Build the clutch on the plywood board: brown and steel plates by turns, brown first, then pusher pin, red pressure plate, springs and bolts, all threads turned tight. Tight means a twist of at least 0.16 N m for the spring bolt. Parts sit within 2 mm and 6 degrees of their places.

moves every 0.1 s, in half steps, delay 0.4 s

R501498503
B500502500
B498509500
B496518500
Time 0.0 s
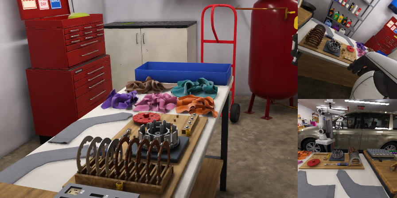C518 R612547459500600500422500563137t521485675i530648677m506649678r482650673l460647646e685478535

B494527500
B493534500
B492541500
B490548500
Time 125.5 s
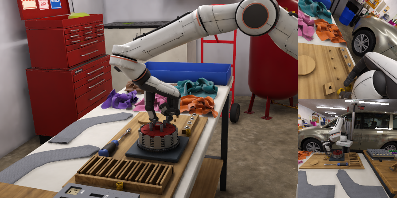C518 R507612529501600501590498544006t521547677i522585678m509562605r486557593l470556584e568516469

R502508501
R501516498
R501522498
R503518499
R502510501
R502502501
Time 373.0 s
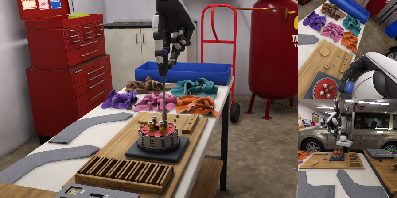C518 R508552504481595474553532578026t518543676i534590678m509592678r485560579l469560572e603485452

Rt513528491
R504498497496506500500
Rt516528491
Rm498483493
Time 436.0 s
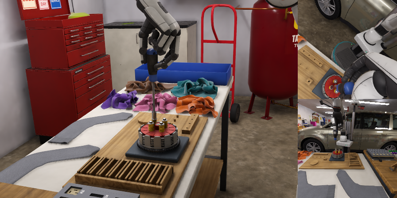C518 R500551506472595516584533457027t521542676i534591678m508588678r485561579l469559572e580502464

R500498500499532502500
hold
hold
R502498501501500503500t501515496i499491497m500492497
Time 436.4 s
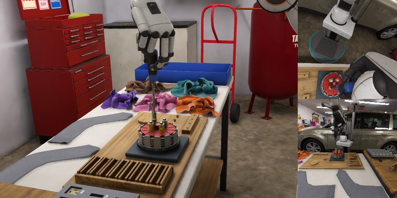C518 R500552505483594528552533421027t521542676i534591678m508588678r485561579l469559572e580503466

Rt501511497i499493498m501494498
hold
R504498502t501510498i499494499m500495498
Rt500504499i499498499m500498499
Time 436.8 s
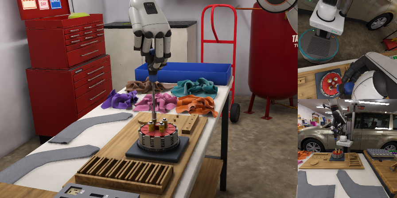C518 R500552505487595530540532414026t521542676i534591678m508588678r485561579l469559572e580503467

R503498504502498501500t499500500i500501500m499500500
R503498504502480501500t500499500m500502500
R505498503500458500500t500499500i500502500m500502500
R506498501500438500500t500498500i500502500m500503500
R507500503500428500500i500502500m500503500
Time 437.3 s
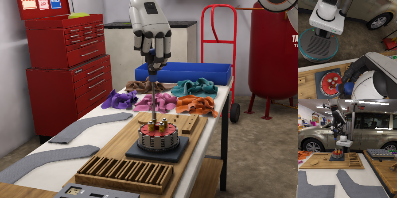C518 R500552506486594530540533414028t521541676i534591678m509588678r485561579l469559572e581502467

R507500503501420498500m500502500
R506500505501408498500m500502500r500499502l500499502
R506498505501400498500m500503500r501497504l500498505
R505498507503398499500r501496505l500498504
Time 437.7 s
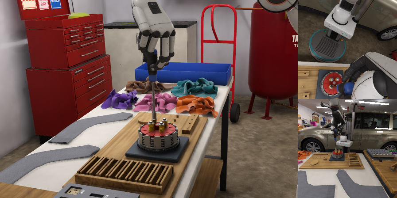C518 R500551506476594523567534434033t521538676i534594678m509591678r485561579l469559572e580502465

R503498508503398499500r501498508l501498507
R501498507501398498500t501500500r500499507l501500505
R499496506501396498500r499500506l501500504
R499496506502396501500l500500502
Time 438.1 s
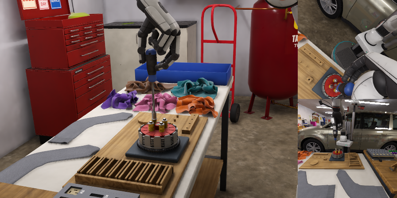C518 R500552506467594501594533494035t521538676i534594678m509594678r486559583l468558575e584498461

R498496504503398504500r500500503l500500502
R496496503503400504500l500500502
R495496502501398503500r500500502l501499502
R495496502501396503500
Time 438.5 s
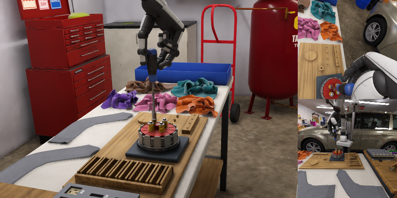C518 R500552507475594479576533556036t521538676i534594678m509595678r486557590l469557581e589493458

R496496500503398504500l501499501
R496494498503402504500
R495496496500404504500
R496496494500406504500
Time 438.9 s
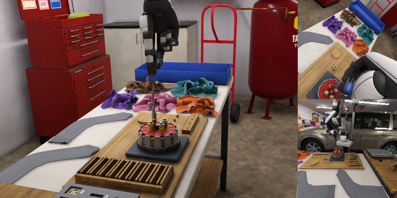C518 R499552507500594466505534594036t521538676i534594678m509595678r486557594l469556584e598488456

R500496496500410504500
R501496494498412504500
R501498494498416504500
R501498494498416504500
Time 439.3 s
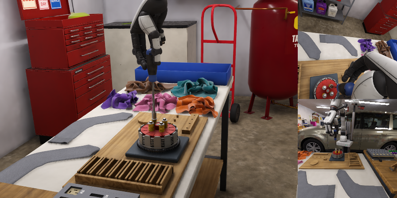C518 R499552506524594475439534572036t521538676i534594678m509595678r486557594l470556585e601487456

R503496493499414502500
R503498495497416501500
R505498494497416501500
R505498494497416501500
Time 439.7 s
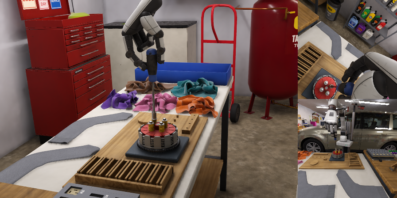C518 R499552506534594495408534518036t521538676i534594678m509595678r486557594l470556585e599488459

R507496495498416499500
R507498495498416499500
R507500495496418498500
R509500495499420497500
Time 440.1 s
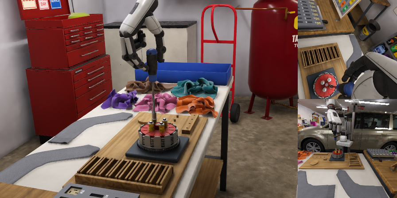C518 R499552506531594514412534465036t521538676i534594678m509595678r486557594l470556585e596491462

R508500497499422497500
R508498497499428497500
R507500499497440496500
R505500498498462495500
